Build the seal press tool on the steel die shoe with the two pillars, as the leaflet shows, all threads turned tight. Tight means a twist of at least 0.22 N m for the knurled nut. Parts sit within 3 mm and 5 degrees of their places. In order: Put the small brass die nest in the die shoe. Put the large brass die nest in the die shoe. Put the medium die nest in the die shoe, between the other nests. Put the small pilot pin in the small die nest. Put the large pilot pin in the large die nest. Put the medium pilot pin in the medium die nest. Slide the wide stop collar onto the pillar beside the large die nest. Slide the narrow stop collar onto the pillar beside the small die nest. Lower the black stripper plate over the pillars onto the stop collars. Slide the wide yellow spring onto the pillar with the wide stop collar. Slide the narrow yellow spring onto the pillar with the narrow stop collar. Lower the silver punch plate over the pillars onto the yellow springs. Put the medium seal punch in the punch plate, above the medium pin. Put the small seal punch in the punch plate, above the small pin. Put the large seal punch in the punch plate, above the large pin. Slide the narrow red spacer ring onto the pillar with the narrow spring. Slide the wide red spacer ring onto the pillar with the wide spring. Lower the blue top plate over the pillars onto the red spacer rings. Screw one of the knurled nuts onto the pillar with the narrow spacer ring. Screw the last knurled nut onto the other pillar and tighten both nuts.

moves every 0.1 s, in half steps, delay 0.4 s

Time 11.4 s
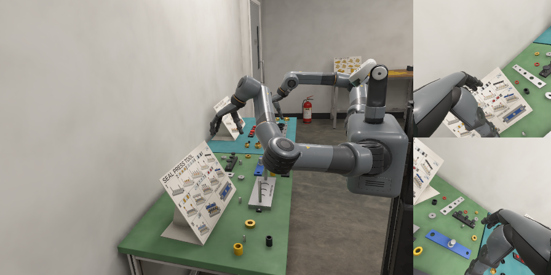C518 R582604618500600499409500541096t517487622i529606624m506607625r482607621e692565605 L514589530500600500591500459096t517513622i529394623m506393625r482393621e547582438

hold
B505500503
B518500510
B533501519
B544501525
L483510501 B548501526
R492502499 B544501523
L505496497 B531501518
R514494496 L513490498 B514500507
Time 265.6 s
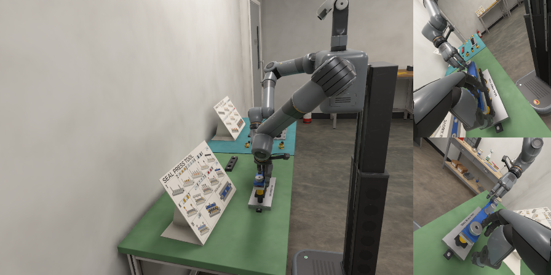C518 R556640573500600500483500401053t517515623i528590625m506578624r487540567e596543663 L553640504499600500483500402050t516485624i527415625m506421625r487460566e587526440

R565496494500490500500i500505501 L444500516498490499500m500495501
R541502471501490498500i501509501 L453506522500490500500
R519506456501490498500 L466508533500490500500m500499500e475510513
R502506450500490500500 L488508544500490500500i500495501
R491504455500490500500 L511504550499490502500i500495501
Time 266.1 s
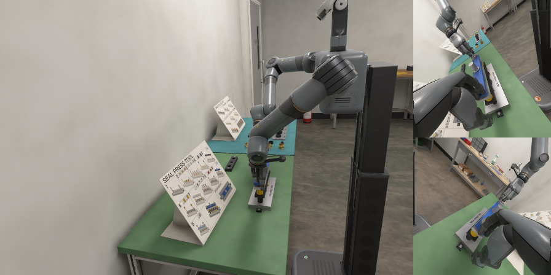C518 R568640581500600500490500400042t517515623i526569624m506578624r487540567e603540669 L541639502500600500489500401045t516485624i526423625m506423624r487460566e583529441

R478500463500490500500 L534498545499490502500i500497500
R464498469499492502500t500503500i500498500m500498500 L545496536500492500500t500497500i500503500m500503500
R461498479t500509500i499492500m500500501 L542498520t500491500i500501500m500508500
R468500489t500512500i499489500m500500501 L531502508t500488500m500512500
R480500498t500511500i499489500m500501500 L516502501t500489500m500512500
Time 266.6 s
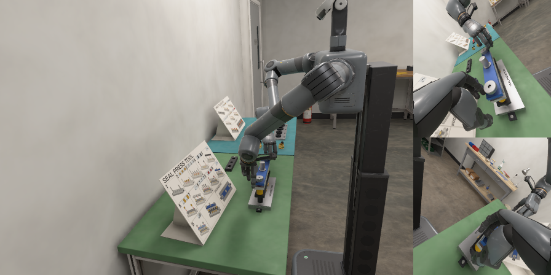C518 R570641570501600500500500400046t517515623i526577624m506578624r487540567e595544662 L537641511500600499498499400047t516485624i526421625m506422625r487460566e579530443

Rt500501500i500501500m500496499 Lt501498499i500505499m500501499
Rt500509498i500497499m500491498r500500498 L506500502500500500500t502489497i499510499m500505497r500500498
R497500501500500500500t501520494i499491497m500487497r500500497 Lt503477492i499515497m500510495r500500497
Rt502525491i499486496m500487496r500500497 Lt503473491i499513497m500513495r500500497
R498498499i499486496r500500497 Lr500500497
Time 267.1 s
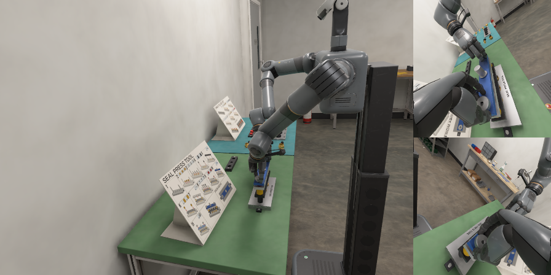C518 R563641566501600500503500400032t518524624i525569625m506578625r487540567e591543658 L545641515500600500501500400033t516476624i526422625m506430626r487460566e581529442

Rt501526491i499484496m500487496r500500497 L504500501500504500500t503473491i499512497m500516494r500500497
Rr500500497 L502500501498528499500r500500497
Rr500500497 L502500501498556499500r500500497
Rm500487496r500500497 L502500501501568498500
L499498502501568498500m500515495r500499497e465518522
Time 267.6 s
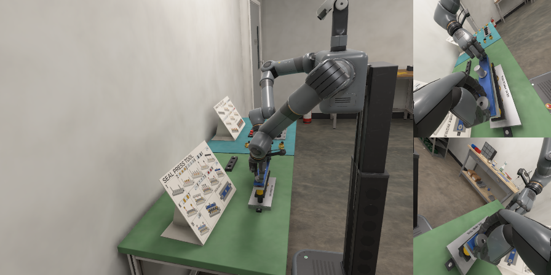C518 R563641566501600500503500400026t518527623i526569624m506571624r487540563e591543658 L545641515500600500501500400027t516474623i526431624m506430624r487459562e581529442

Re497496497 L499498502501552498500
Rr500501499 L499500502500536500500t497474491i499509498
L496500505500526500500i500507498m500515494r500499499
L494498504500524500500
Ri499486496r500501499 L494498506500524500500t495475491i500505499
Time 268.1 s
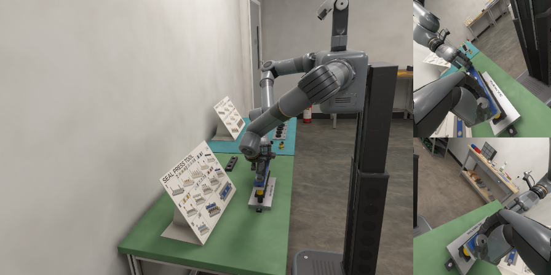C518 R563641566501600500503500400026t518527623i525568624m506571624r487540558e591543657 L546641515500600499453499412024t521473623i525435623m506431624r487459558e574534447

L494500506500524500500
L494498506499524502500
L493498508499524502500
L491498510501524503500t493477491i500502499m500516494r500499500
L489498513502524501500
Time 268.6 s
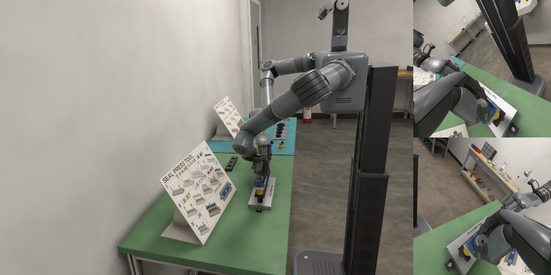C518 R563641566501600500503500400026t518526623i525568624m506570624r487542557e591543657 L546641514501600499434500425021t522471623i525437623m506431624r486458557e571536449

L491498516502524501500
L491498516501528503500
L490498518501544503500t499476491i500506499m500517495
L490498518501558503500
L492498518499550502500e471510531
